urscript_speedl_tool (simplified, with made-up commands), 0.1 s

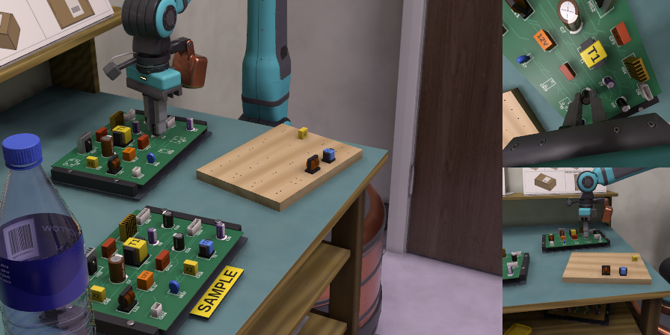R -197 689 1494, -1 100 -1, -72 0 69, 16. Camera 1582, -1 46 89, 100 2 0

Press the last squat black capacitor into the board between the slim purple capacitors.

speedl(in_tool([-0.002, 0.003, 0.010, 0.00, 0.00, 0.00]), a=5)
rq_move(255)
